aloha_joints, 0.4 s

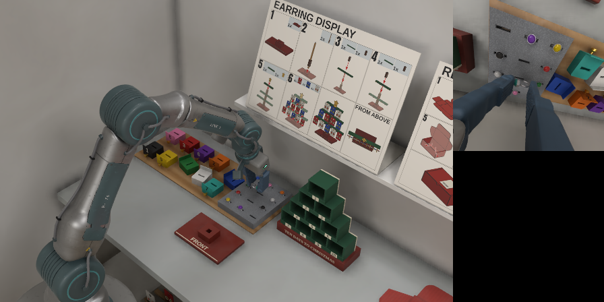R joints 7 25 101 11 38 -15, 630 -43 76, 28 8 -96, -3 100 8, 27. Torso joints 26. Base. Camera -416 -935 1277, 57 54 -62, 69 -72 0
[0.117, 0.433, 1.771, 0.184, 0.669, -0.265, 0.30, 0.026, 0.000, 0.000, 0.000]

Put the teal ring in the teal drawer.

[-0.052, 0.430, 1.720, 0.056, 0.890, -0.001, 0.25, 0.026, 0.000, 0.000, 0.000]
